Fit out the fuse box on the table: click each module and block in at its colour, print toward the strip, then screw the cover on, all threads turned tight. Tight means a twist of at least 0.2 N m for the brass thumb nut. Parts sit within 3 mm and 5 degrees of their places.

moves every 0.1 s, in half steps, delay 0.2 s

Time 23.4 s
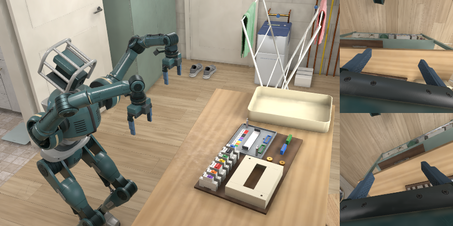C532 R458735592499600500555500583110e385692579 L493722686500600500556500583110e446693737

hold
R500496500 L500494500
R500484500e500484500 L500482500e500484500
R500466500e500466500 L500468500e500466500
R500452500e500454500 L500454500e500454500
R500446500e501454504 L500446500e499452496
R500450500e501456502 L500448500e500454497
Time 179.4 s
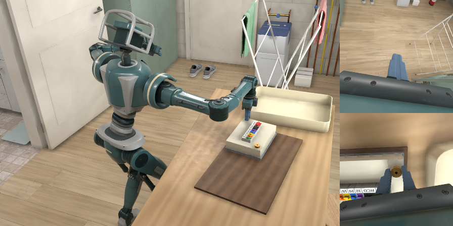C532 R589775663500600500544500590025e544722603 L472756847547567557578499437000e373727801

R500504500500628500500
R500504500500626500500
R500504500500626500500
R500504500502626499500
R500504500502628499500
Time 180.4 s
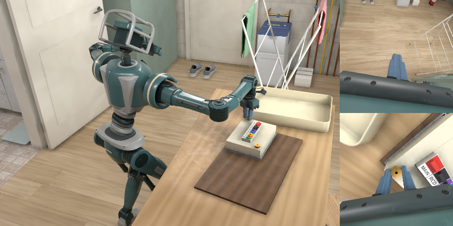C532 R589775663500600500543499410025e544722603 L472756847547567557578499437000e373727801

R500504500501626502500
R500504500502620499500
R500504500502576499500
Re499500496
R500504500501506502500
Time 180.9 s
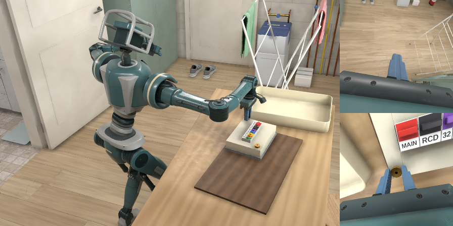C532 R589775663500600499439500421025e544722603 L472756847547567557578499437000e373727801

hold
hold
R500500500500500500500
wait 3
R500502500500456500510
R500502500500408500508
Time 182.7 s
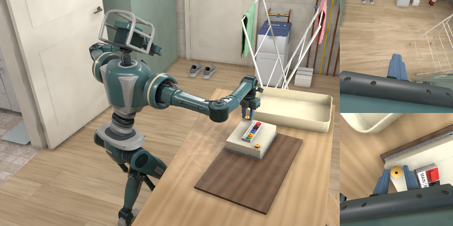C532 R589776663500600499583500444033e544723603 L472756847547567557578499437000e373727801

R500500500500386500500
R500500500500384500500
R500500500500384500500
R500500500500384500500
R500500500500386500500
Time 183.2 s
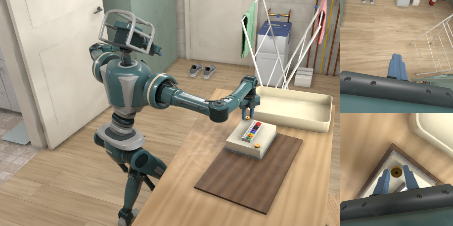C532 R589776663500600499594500533033e544723603 L472756847547567557578499437000e373727801

R500500500500384500500
R500500500500384500500
R500500500500384500500
R500500500500384500500
R500500500500400500483
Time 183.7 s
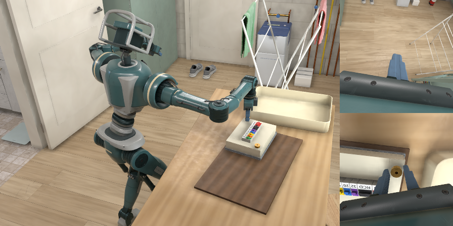C532 R589775663500600500509500600033e544723603 L472756847547567557578499437000e373727801

R500500500500480500500
R500500500500566500500
R500500500500616500500
R500500500500626500500
R500500500500626500491e500494497
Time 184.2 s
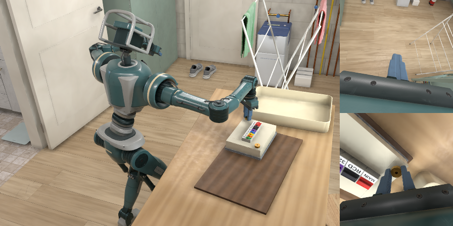C532 R589775663500600500470500595023e544723603 L472756847547567557578499437000e373727801

R500500500500624500500
R500500500500624500500
R500500500500624500500
R500500500500626500500
R500502500502626499500
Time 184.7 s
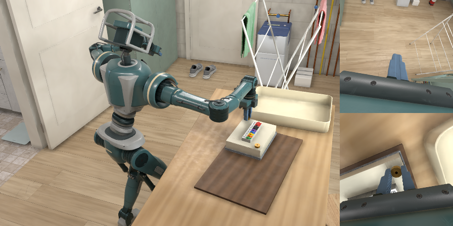C532 R589775663500600499564500577023e544723603 L472756847547567557578499437000e373726801

R500502500502624499500
R500502500500626500500
R500502500501626502500
R500502500501626502500
R500502500500624500500
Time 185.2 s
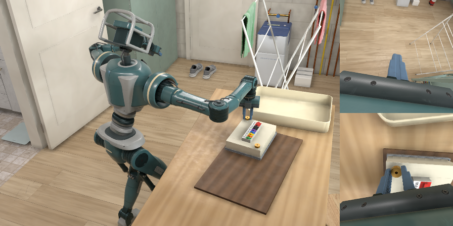C532 R589776663500600499594499465023e544723603 L472756847547567557578499437000e373726801

R500502500500624500500
R500502500500624500500
R500502500501624502500
R500502500503626500500
R500502500500624500500
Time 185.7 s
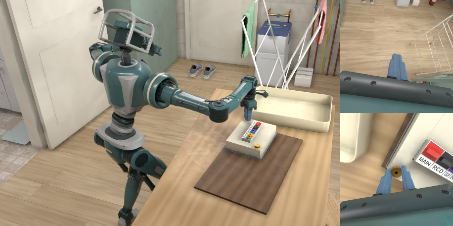C532 R589776663500600499520499402023e544723603 L472756847547567557578499437000e373726801

R500502500500624500500
R500502500502624499500
R500502500500626500500
R500502500500616500500
R500502500502574499500
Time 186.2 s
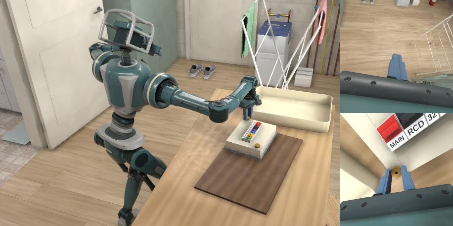C532 R589776663500600499414500449023e544723603 L472756847547567557578499437000e373726801

R500502500500530500500
hold
hold
R500500500500450500510
R500500500500400500500
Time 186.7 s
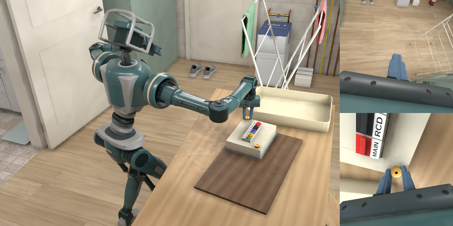C532 R589776663500600499400500502023e544723603 L472756847547567557578499437000e373726801

R500500500500376500500
R500498500500376500500
R500498500500374500500
R500500500500374500500
R500500500500376500500
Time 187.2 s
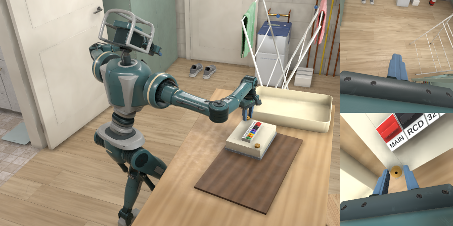C532 R589776663500600500428500431033e544724603 L472756847547567557578499437000e373726801

R500500500499374498500
R500500500499374498500
R500500500500376500500
R500500500500376500500
R500500500500378500500
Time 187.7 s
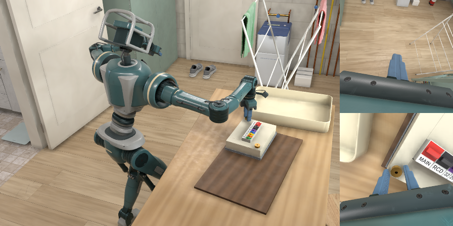C532 R589776663501600499531499405033e544724603 L472756847547567557578499437000e373726801

R500500500500376500500
R500500500500376500500
R500500500500376500500
R500500500500376500500
R500500500500376500500
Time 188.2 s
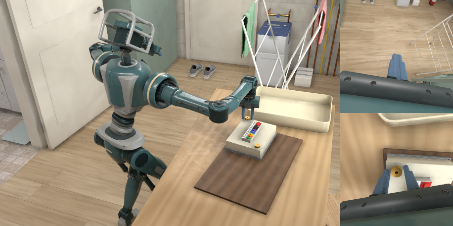C532 R589776663500600500599500487033e544724603 L472756847547567557578499437000e373726801

R500500500499374498500
R500500500499374498500
R500500500500376500500
R500500500500376500500
R500500500500376500500
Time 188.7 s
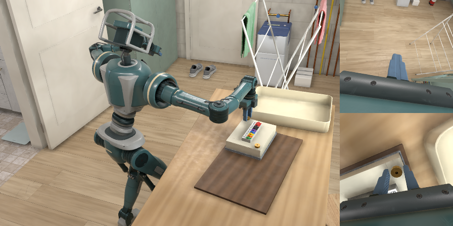C532 R589775663501600499555500584033e544724603 L472756847547567557578499437000e373726801

R500500500499376498500
R500500500499392498482
R500500500500474500500
R502500499500566500500
R500500500501614502500
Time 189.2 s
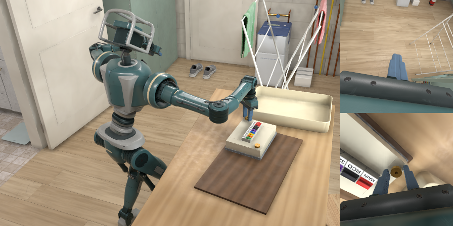C532 R589775663501600500452501588031e544724603 L472756847547567557578499437000e373726801

R500500500501624502500
R500500500501626502500e503496500
R500500500500624500500
R500500500500626500500
R500500500501624502500
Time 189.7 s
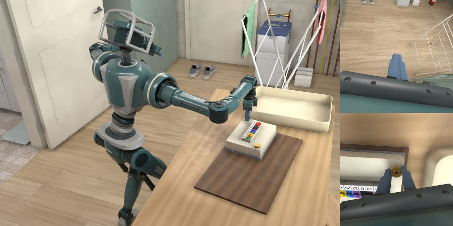C532 R589776663500600500535500594025e544724603 L472756847547567557578499437000e373726801

R500500500501626502500
R500500500500624500500
R500500500500626500500
R500500500500626500500
R500500500500626500500
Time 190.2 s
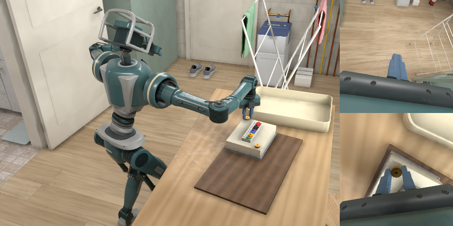C532 R589776663500600499600500509025e544724603 L472756847547567557578499437000e373726801

R500500500500626500500
R500500500502624499500
R500500500502624499500
R500500500500626500500
R500500500501624502500
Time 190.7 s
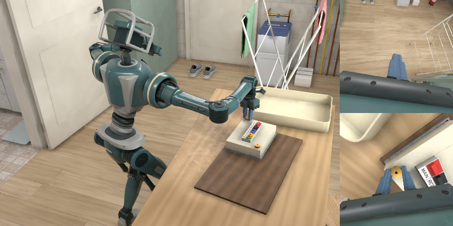C532 R589776663500600499561499421025e544724603 L472756847547567557578499437000e373726801

R500500500501626502500
R500500500503624500500
R500500500502626499500
R500500500502624499500e502492499
R500500500502626499500
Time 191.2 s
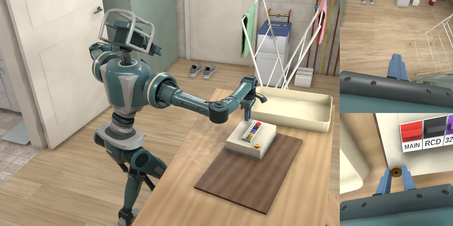C532 R589776663500600499445499417025e544724603 L472756847547567557578499437000e373726801

R500500500502616499500
R500500500502574499500
R500500500502530499500
hold
R500500500500500500500
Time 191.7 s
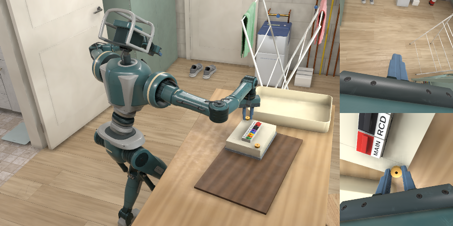C532 R589776663500600499400500500025e544724603 L472756847547567557578499437000e373726801

hold
hold
R500500500500450500510
R500500500500400500508
R500500500500376500500
R500500500499376498500
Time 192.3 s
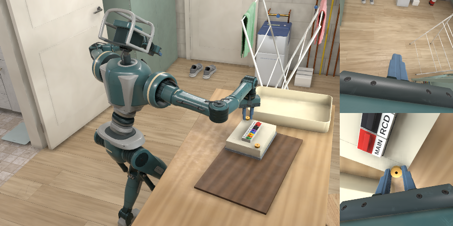C532 R589776663500600500400500490025e544724603 L472756847547567557578499437000e373726801

R500500500499376498500
R500500500500374500500
R500500500500376500500
R500500500500376500500
R500500500500376500500
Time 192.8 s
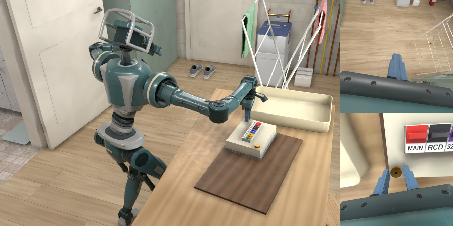C532 R589776663500600499476500403033e544724603 L472756847547567557578499437000e373726801

R500500500500376500500
R500500500500374500500
R500500500499374498500
R500500500499376498500
R500500500500376500500
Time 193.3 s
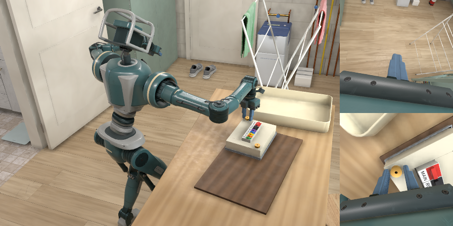C532 R589776663500600500577500436033e544724603 L472756847547567557578499437000e373726801

R500500500500376500500
R500500500500376500500
R500500500500376500500
R500500500500376500500
R500500500500376500500
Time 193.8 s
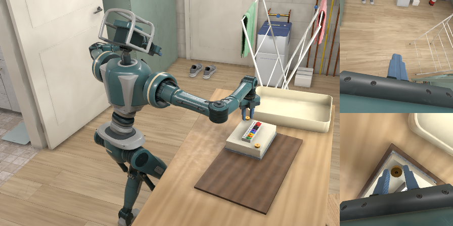C532 R589776663501600500591500541033e544724603 L472756847547567557578499437000e373726801

R500500500499376498500
R500500500499376498500
R500500500500374500500
R500500500498376501500
R500500500500390500483
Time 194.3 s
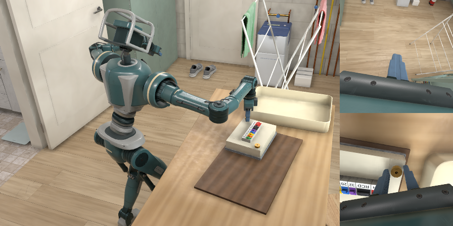C532 R589776663501600500503500600033e544724603 L472756847547567557578499437000e373726801

R500500500500474500500
R500500500500566500500
R500500500500614500500e503496500
R500500500500624500500
R500500500500624500491
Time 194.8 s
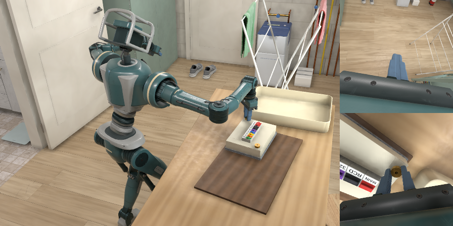C532 R589776663500600500481500598023e544724603 L472756847547567557578499437000e373726801

R500500500500626500500
R500500500500626500500
R500500500500624500500
R500500500501624502500
R500502500501626502500
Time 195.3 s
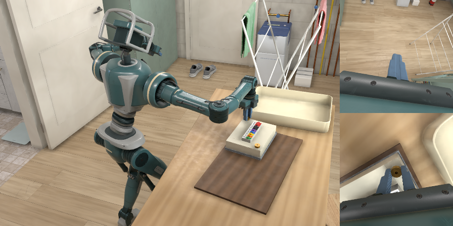C532 R589776663501600499580500560023e544724603 L472756847547567557578499437000e373726801

R500502500500626500500
R500502500500626500500
R500502500500624500500
R500502500500624500500
R500502500502624499500
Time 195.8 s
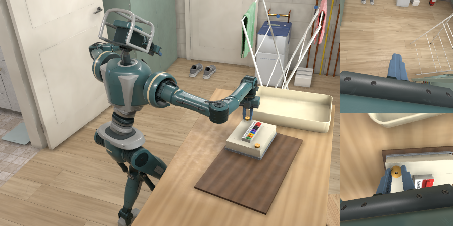C532 R589776663500600499589499454023e544724603 L472756847547567557578499437000e373726801

R500502500502620499500
R500502500501592502500
R500502500501562502500
R500502500500544500500
R500502500500540500500
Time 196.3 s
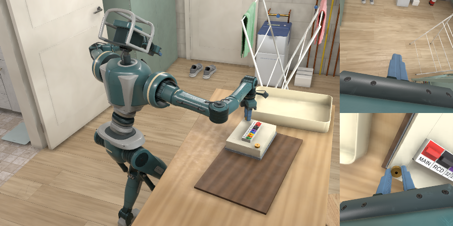C532 R589776663500600499518499402023e544724603 L472756847547567557578499437000e373726801

R500502500502540499500
R500502500502548499500
R500502500500574500500e499492498 Le498500501
R500502500501604502500
R500502500503620500500
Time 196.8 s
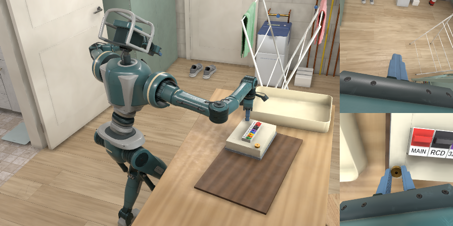C532 R589776663501600499471499404023e544724603 L472756847547567557578499437000e373726801

R500502500502626499500
R500502500500626500500
R500502500500616500500
R500502500500576500500
hold
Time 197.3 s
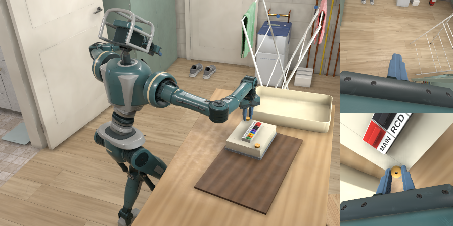C532 R589776663500600499402500480023e544724603 L472756847547567557578499437000e373726801

hold
R500502500500500500500
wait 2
R500500500500450500510
R500500500500400500500
R501500502500376500500
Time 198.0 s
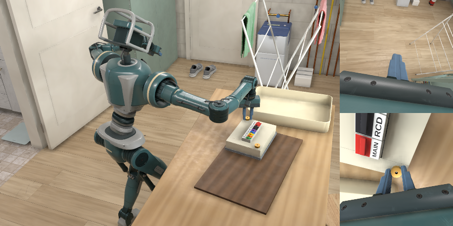C532 R589776663500600499400500502023e544724603 L472756847547567557578499437000e373726801

R501498502500374500500
R500498500500374500500
R500500500500374500500
R500500500500376500500
R500500500500374500500
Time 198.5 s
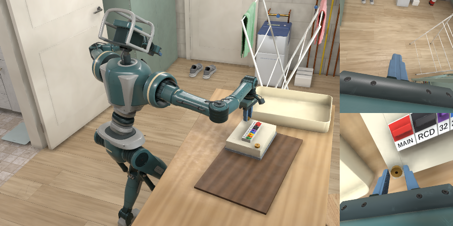C532 R589776663500600499445500416033e544724603 L472756847547567557578499437000e373726801

R500500500500374500500
R500500500500374500500
R500500500500376500500
R500500500500376500500
R500500500500376500500
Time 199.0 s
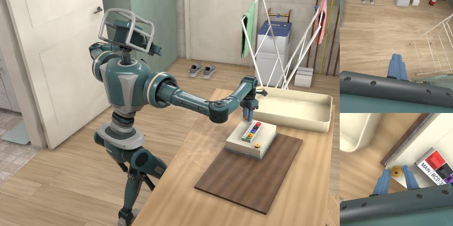C532 R589776663500600499552499415033e544724603 L472756847547567557578499437000e373726801

R500500500500376500500
R500500500500376500500
R500500500500376500500
R500500500500376500500
R500500500500376500500
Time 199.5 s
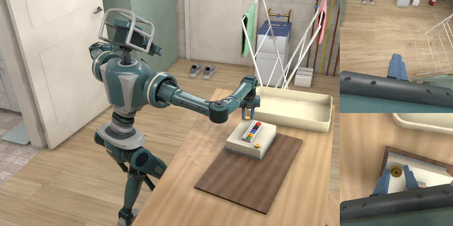C532 R589776663500600499600500497033e544724603 L472756847547567557578499437000e373726801

R500500500500376500500
R500500500500374500500
R500500500500376500500
R500500500500374500500
R500500500500376500500
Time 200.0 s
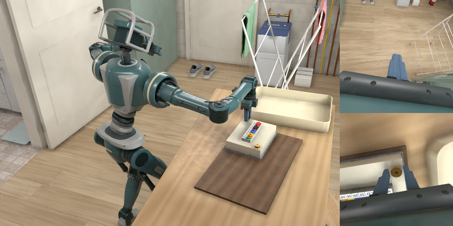C532 R589776663500600499536500593033e544724603 L472756847547567557578499437000e373726801

R500500500500392500482
R500500500500474500500
R500500500500566500500
R500500500500614500500
R500500500500626500500
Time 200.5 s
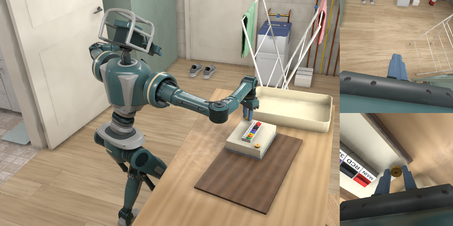C532 R589776663500600500453500588026e544724603 L472756847547567557578499437000e373726801

R500500500500626500500
R500500500500624500500
R500500500500624500500
R500500500500624500500
R500500500500626500500e500494497
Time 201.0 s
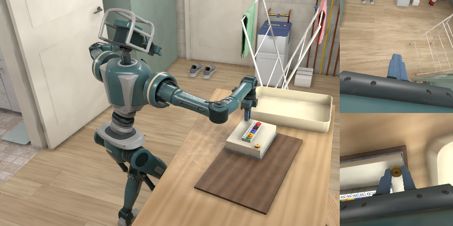C532 R589776663500600499555500583025e544724603 L472756847547567557578499437000e373726801

R500500500502626499500
R500500500502626499500
R500500500500626500500
R500500500500624500500
R500500500500626500500
